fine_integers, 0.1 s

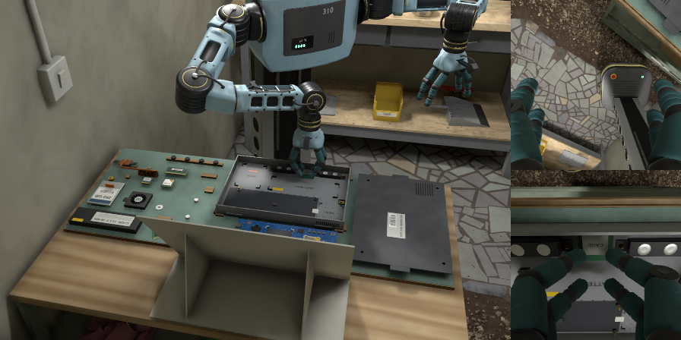R 383 -136 51, 10 -7 -99, 56 83 0, 19, tips 19 -17 131, 19 17 131, -19 17 131, -19 -17 131. L 415 269 219, 0 0 -100, 0 -100 0, 112, tips 19 66 131, 19 -66 131, -19 -66 131, -19 66 131. Base. Camera 1407 -665 925, -75 27 -60, 36 93 -3
38264,-13552,5075,8860,28906,-512,1852,1851,-1731,13084,1857,1740,13105,-1857,1688,13115,-1857,-1682,13086,41492,26923,21867,-31390,-6,2,11170,1857,6610,13105,1857,-6605,13105,-1857,-6606,13105,-1857,6613,13102,0,0,0

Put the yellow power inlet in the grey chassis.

38237,-13638,5847,8863,28906,-539,1863,1851,-1709,13116,1857,1802,13097,-1857,1700,13111,-1857,-1752,13088,41474,26916,21872,-31390,-4,-18,11170,1857,6610,13105,1857,-6605,13105,-1857,-6605,13105,-1857,6613,13102,1,1,-1
